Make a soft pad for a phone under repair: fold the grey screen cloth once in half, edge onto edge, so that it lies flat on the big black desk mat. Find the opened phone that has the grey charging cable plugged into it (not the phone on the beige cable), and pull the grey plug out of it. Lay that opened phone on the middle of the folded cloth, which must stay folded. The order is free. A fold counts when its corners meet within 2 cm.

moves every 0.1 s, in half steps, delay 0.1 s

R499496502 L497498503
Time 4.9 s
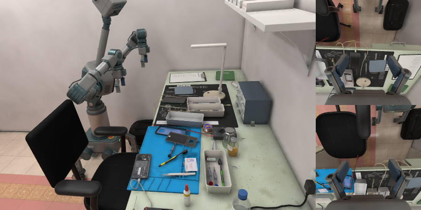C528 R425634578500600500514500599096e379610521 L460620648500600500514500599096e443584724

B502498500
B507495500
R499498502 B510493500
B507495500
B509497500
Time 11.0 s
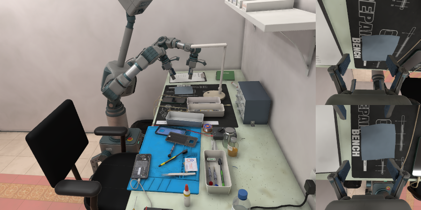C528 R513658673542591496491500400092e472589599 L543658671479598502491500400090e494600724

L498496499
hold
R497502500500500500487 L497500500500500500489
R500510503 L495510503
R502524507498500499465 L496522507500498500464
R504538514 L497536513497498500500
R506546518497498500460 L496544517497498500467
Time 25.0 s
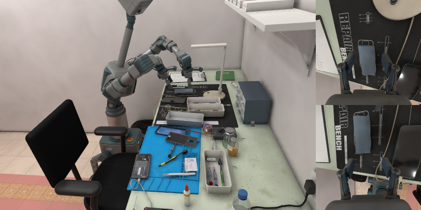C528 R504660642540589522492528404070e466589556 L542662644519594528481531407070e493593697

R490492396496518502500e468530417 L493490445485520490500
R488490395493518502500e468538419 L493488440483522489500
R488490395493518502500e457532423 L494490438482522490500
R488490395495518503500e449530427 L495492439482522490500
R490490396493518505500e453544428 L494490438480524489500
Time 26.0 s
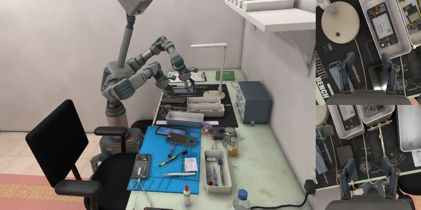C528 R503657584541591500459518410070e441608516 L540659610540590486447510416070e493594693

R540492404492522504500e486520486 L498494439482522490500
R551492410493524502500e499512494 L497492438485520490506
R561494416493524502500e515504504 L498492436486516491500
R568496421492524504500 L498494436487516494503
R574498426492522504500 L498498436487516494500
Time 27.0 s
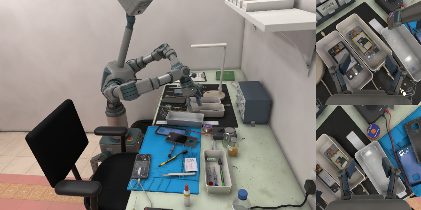C528 R539657539529592474426505433070e448611518 L540658573542575449422501437088e496604678

R579494435492520501500 L499496442488516493500
R576494438492520501500 L499496450488514493500
R561494451493516499500 L501496464491508495500
R541496466494510498500 L498496477493506496500
R521494484495506496500 L495496491
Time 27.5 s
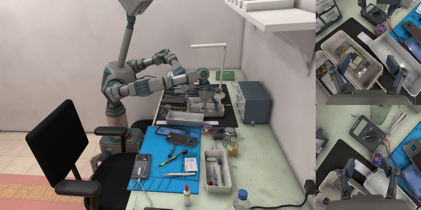C528 R558657522522591466416500446070e465613532 L541658558539568438415500447091e497612670

L497496500
hold
L497496503
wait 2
R497494503
R496494505 L496496505
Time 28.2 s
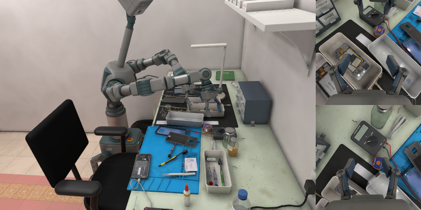C528 R560657521522591464415500448070e467613534 L541658558539567436415500448091e497613669

hold
R497496503
hold
hold
B500501495
B500503481
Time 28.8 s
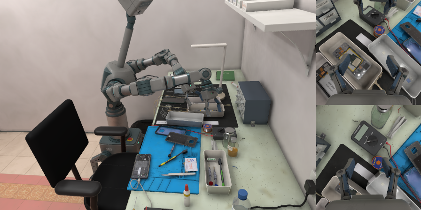C528 R560657521522591464415500448070e467613534 L541658558539567436415500448091e497613670

B501505464
B502506452
B501507449
B501506455
B501504470
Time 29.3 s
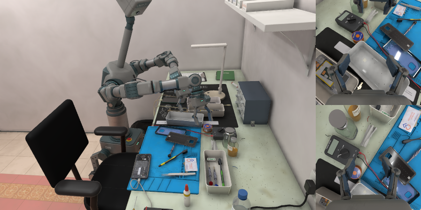C528 R540657499516591461408500462070e452613527 L526658538528567431408500461091e500613657

B500501486
B501498487
B503495475
B504492460
B505488447
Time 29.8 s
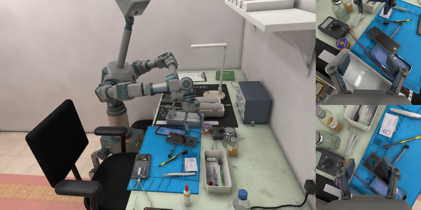C528 R529656489513590459405500469070e441613522 L518658529523566429405499469091e501613647

B506486438
B507486433
B506487432
B506488436
B505489444
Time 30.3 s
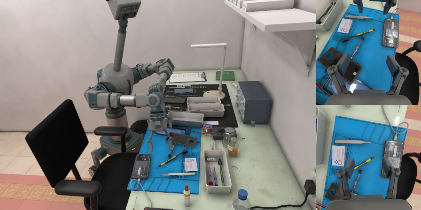C528 R482657449503591458400500494070e409613506 L482659490504567426400500494091e496613613

B504491455
B503494470
B501497486
hold
hold
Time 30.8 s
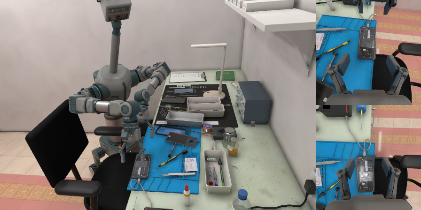C528 R457657436498591458400500506070e388613500 L462658477495567426400500506091e491612594

hold
hold
hold
hold
hold
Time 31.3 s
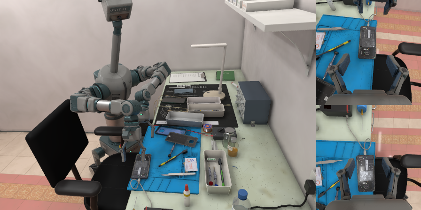C528 R457656436497590458400500506070e388613500 L462658477495567426400500506091e490613594

hold
R504514498500500500488 L499512494
R508534491500500500466 L501530483
R513558485500498500500 L504550470
R516568480500498500473 L504562464
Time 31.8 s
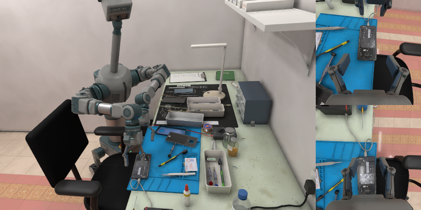C528 R459662434497591458400500506047e390615500 L462663474495567426400500506091e489616592

R512558482 L501558470
R506542487 L501546480
R500528490 L499536489
R498524493 L498530496
R498512496 L500516500
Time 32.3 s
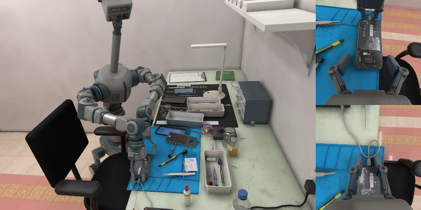C528 R461677429498591458400500506029e395624499 L463678466495567426400500506091e483629585

R499502502
hold
R497500503500500500497 L498498506500500500493
L499498504
hold
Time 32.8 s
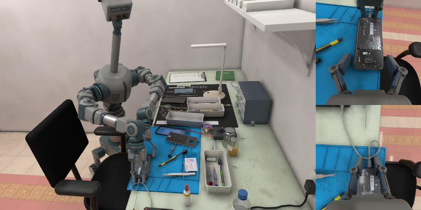C528 R461678429498591458400501505027e396625499 L463679466495567426400500506088e483630585

hold
hold
R496500505499500502490 L499496504500500500486
hold
hold
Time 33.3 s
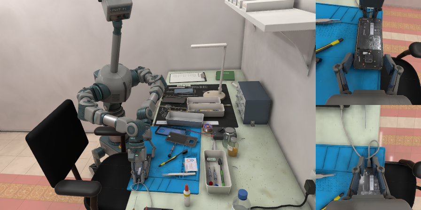C528 R461678429498591458400500505020e396625499 L463679466495567426400500506079e482630585

hold
hold
R500500503500500500491 L497500503500500500490
L497500503500500500490
L497500503500500500490
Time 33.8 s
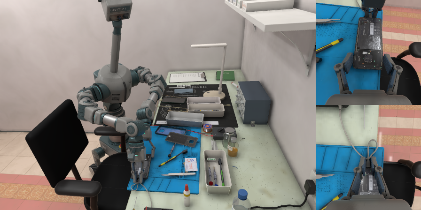C528 R460678429497590457400500505011e396625499 L463679466496567426400500506076e482630585

hold
R503498503501500498495
R503498503501500498495
hold
hold
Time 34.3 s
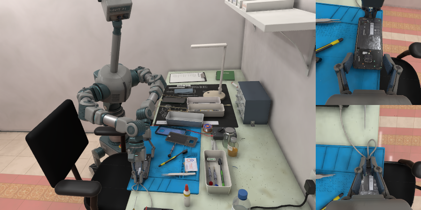C528 R461678429497591458400500505010e396625499 L463679466496567426400500505076e482630585

R501498496
R500498487
R498498480
R496498473
R493498471
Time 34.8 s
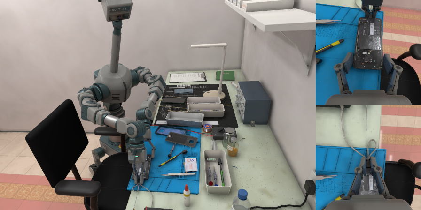C528 R461678427498592460400500505010e399626500 L463679465497566425400500504076e481631584

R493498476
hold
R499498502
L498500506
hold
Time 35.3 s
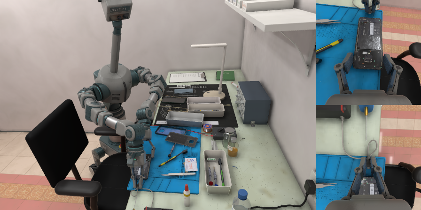C528 R461678422498591458400500506010e404628501 L463679466496567425400500506076e482630585

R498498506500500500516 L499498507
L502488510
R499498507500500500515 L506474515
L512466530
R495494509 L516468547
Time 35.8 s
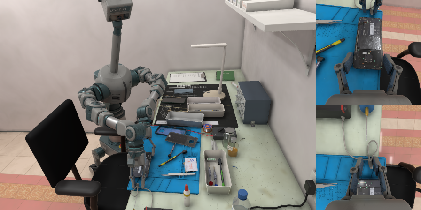C528 R461678422498591458400500506027e404629502 L463677467496567426400500506076e484629586

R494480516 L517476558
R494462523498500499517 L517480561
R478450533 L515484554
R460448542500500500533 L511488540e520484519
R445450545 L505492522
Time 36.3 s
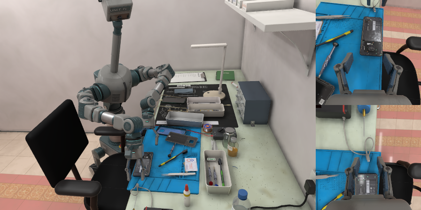C528 R458670427498590457400500505047e396623499 L468671482496567426400500506077e496617596

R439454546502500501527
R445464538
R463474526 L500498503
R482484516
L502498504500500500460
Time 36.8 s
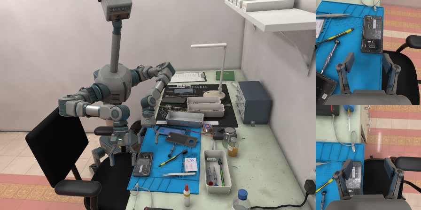C528 R445661435498590457400500505079e375615497 L469671483496567426400500506067e497615598

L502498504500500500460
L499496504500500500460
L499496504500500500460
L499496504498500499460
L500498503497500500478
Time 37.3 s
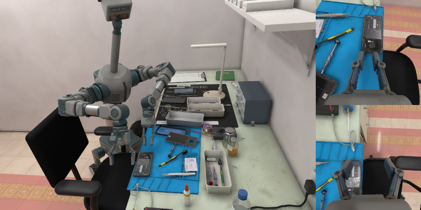C528 R445660436498591458400500505079e374615497 L469671483496567426400500506011e497615598

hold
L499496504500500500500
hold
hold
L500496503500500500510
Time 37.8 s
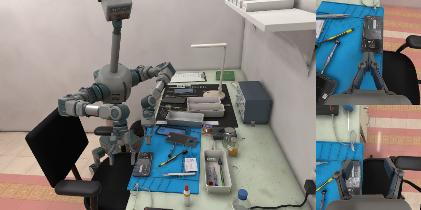C528 R445660436498591458400500505079e374615497 L469670483496567426400500506000e497615598

L498498496
L495498491497502500529
L492500481494502501500
L493500474494502501536
L491500470493504502500
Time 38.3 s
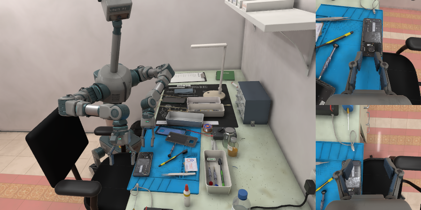C528 R445660436498591458400500505079e374615497 L468671479495565424400500507034e496617596

L491500467492504501538
L490502468493504499500
L491500467493502499530
L489500463492502501500
L489502460
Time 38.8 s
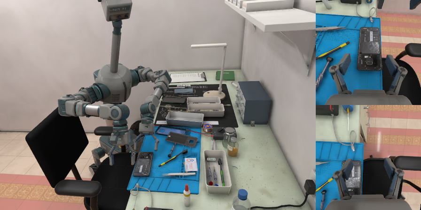C528 R445660436498591458400500505079e374615497 L466672468492560421401500511093e490625590

L492512462497502500500
L493522471
L495528481
L496524489
L498512499
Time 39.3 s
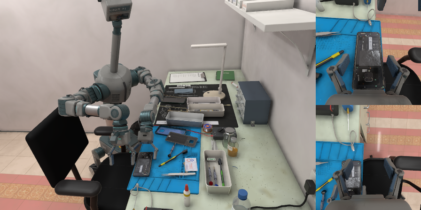C528 R445660435498591458400500505079e375615497 L464678459490559420401500512092e479636583

hold
L499496507
L498496509500498500492
hold
hold
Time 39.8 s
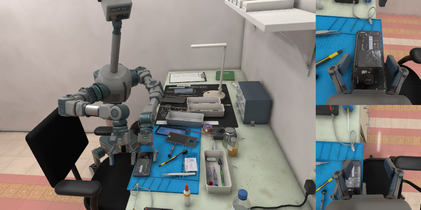C528 R445660436498591458400500505079e375615497 L464679458491559420401500511090e478638582

hold
hold
L498496506499502502486
hold
hold
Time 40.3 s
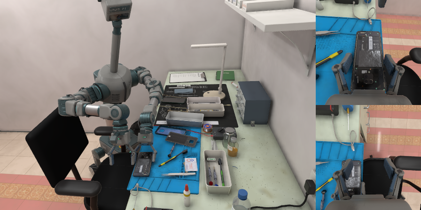C528 R445660436498591458400500505079e375615497 L463679459490559420401500512079e478638582

L503500503
L503500503500498500490
L503500503500498500490
L503500503499500502490
hold
hold
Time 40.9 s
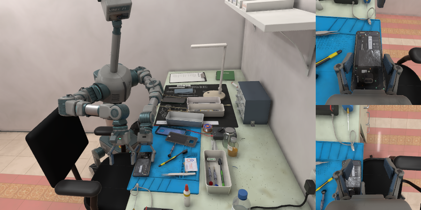C528 R445660436498591458400500505079e375615497 L463679459490559420401500512076e478638582

hold
L505488507
L508474512
L514466530
L513468550498500499500
L516472562
L516478565
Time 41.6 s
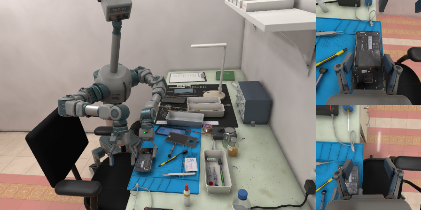C528 R445660435498591458400500505079e375615497 L466674463491558419401500512076e486631586

L514482555
L510486542e523480519
L504490524
hold
hold
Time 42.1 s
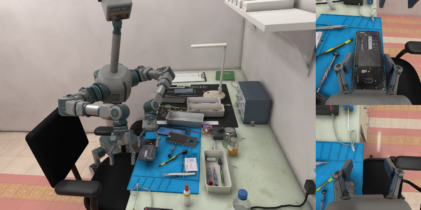C528 R445660436498591458400500505079e375615497 L469670475491559420401500512076e497621595

hold
R499494504 L499494504
R499480504e508506499 L498482506e500514497
R498460506498500499500e508500499 L498462506498500499500e502514501
R495444506e510490503 L499446507e497510503
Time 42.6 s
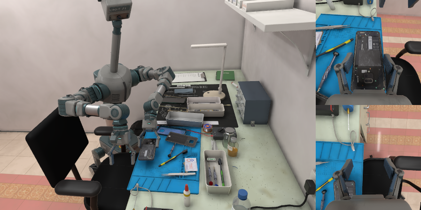C528 R445659436498591458400500505079e374615497 L469670475490559420401500512076e497621595

R496440505498500499500e518482507 L499440507498500499500e492504504
R500444503e521476509 L501442506e486496501
R502452504e522476511 L501454506e483494499
R502460504e521476509 L500460503e480492499
R500462503e521476509 L500462503e478490498
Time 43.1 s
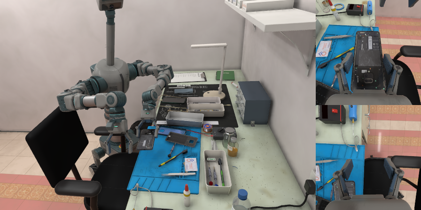C528 R445644436499590457400501505079e376608499 L469655476491558419401501512076e495618597

R500466503e522478511 L499466504e477492497
R500478503500500503500e522482511 L499476504500498503500e477498497
R500494503e521498506 L500492503e483512496
R500502503 L500502503
L502500504500500500500
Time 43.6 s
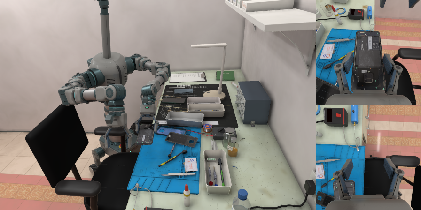C528 R445638436497590457400500506079e379603501 L469648475491559419401500511076e491616598

R500492503
L498490506
L499492507
L505496522500504500500
L511496543500510500500
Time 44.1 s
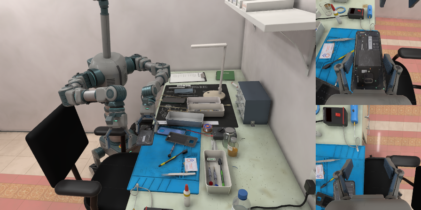C528 R445638436497590457400500505079e379603501 L469649475491559420401500511076e492616598

L518496569500518500500
L524498587500522500500
R501494506500500500500 L528500598499526502500
L528500601500526500500
L527500602500526500500
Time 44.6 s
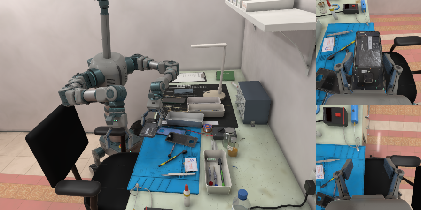C528 R445638436497591458400500505079e379603501 L475650494478559422404500527076e509619614

L526500601500526500500
L528500601500528500500
R497496503 L528500601500528500500
L528500601500526500500
L527500600502526501500
